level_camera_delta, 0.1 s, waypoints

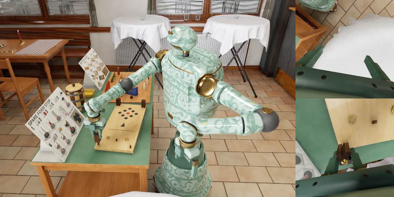R -313 849 1017, -1 100 0, 99 1 -16, 29. L 151 743 691, 0 100 0, 45 0 -89, 110. Base. Camera 942, -1 51 86, 100 2 0

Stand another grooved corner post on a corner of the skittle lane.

R500506500500500500471 L500500500 B500500500
